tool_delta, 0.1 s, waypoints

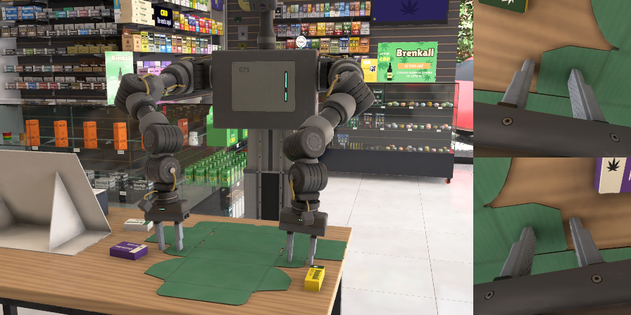R -181 480 1301, 7 100 -2, -96 8 28, 41. L 153 480 1200, -7 100 2, -96 -8 28, 41. Base. Camera 494, 0 18 98, 100 1 0

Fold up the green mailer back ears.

R500488500501500500499 L500511500499500499499 B500500501
